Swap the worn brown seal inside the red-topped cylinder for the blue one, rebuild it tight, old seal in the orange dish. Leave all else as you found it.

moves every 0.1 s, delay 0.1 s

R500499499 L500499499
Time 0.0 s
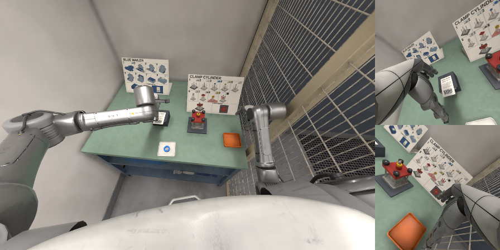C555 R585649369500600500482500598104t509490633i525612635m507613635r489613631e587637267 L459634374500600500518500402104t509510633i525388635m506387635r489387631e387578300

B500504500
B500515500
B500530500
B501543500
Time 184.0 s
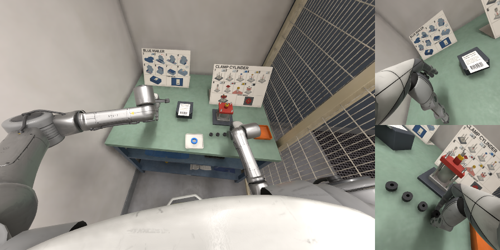C555 R577680365500600500498500600011t515532635i516569635m507548568r488546561e583640253 L459633374500600500518500402104t509510633i525388635m506387635r489387631e387578300

hold
R501500499
hold
hold
Rt500507498
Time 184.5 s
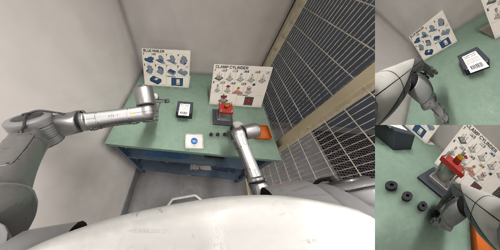C555 R577680365500600500498500600010t515532635i516569635m507548568r488546561e583640253 L459633374500600500518500402104t509510633i525388635m506387635r489387631e387578300

Rt500503499i500497499
Rt500499500i500499500
Ri500501500
R500499499t500499500
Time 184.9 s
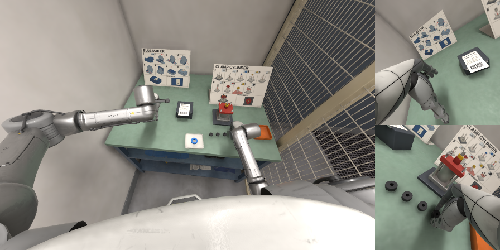C555 R577680365500600500498500600012t515531634i516570635m507548568r488546561e583640253 L459633374500600500518500402104t509510633i525388635m506387635r489387631e387578300

Rt500499500i500501500
Rt500498500i500501500
Rt500498500i500502500
Rt499497500i500502500m500500502r500499502
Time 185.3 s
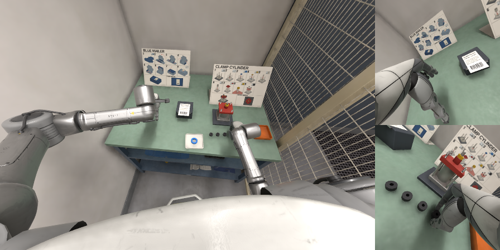C555 R577680365500600500498500600015t515529634i516572635m507548568r488546561e583640253 L459633374500600500518500402104t509510633i525388635m506387635r489387631e387578300

Rm500499506r500499505
Rm500498508r501498507
Rm500498505r501498507
Rm500499504
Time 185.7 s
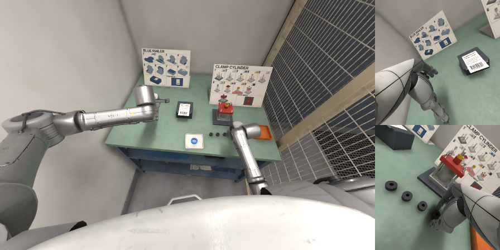C555 R577680365500600500498500600017t515527635i516574635m507546575r489544567e583640253 L459633374500600500518500402104t509510633i525388635m506387635r489387631e387578300

R500498500r500500503
Rm500500502
R500496499m500501502
R500494499
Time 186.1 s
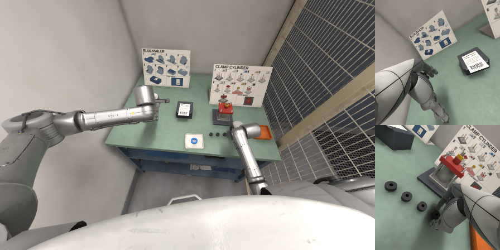C555 R577680365500600500498500600017t515527635i516574635m507546578r489544571e583640253 L459633374500600500518500402104t509510633i525388635m506387635r489387631e387578300

R500492499
R500492499m499501501
R500494499
R500496499
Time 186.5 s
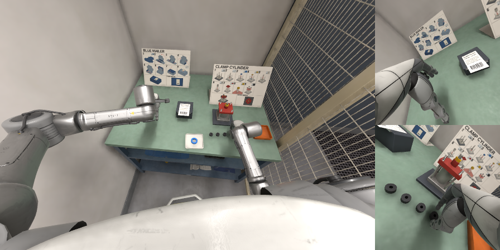C555 R578677365500600500498500600017t515527635i516574635m507547579r489544571e584640253 L459633374500600500518500402104t509510633i525388635m506387635r489387631e387578300

hold
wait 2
Rt500499500i500503501m500500502
Rt498490502i501513503m500502515
Rt496477501i503524502m499516538
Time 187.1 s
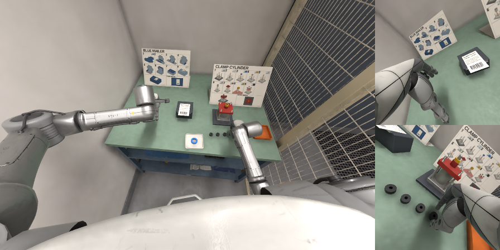C555 R578677365500600500498500600018t515527635i516575635m506547580r489544571e584640253 L459633374500600500518500402104t509510633i525388635m506387635r489387631e387578300

Rt495470499i507530499m497549549
Rt496474497i507523497m501560536
Ri506512497m502542512
Rm502521501
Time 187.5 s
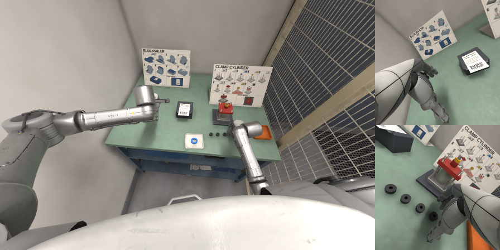C555 R578677365500600500498500600089t509495635i523608636m505592635r489544571e584640253 L459633374500600500518500402104t509510633i525388635m506387635r489387631e387578300

hold
Rt500502500m500499500
R499494499t501506501i500501499m500493500
R499487499t501509501i500497499m500490500
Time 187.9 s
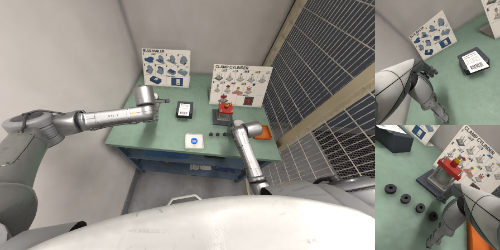C555 R578677365500600500498500600103t509491633i526608636m507611635r489544571e584640253 L459633374500600500518500402104t509510633i525388635m506387635r489387631e387578300

R500475501t502510500i500495499m500490500
R500463502t502510500i500494499m500489500
R498453506t502510500i500493499m500489500
R497449509t502510500i500492500m500489500
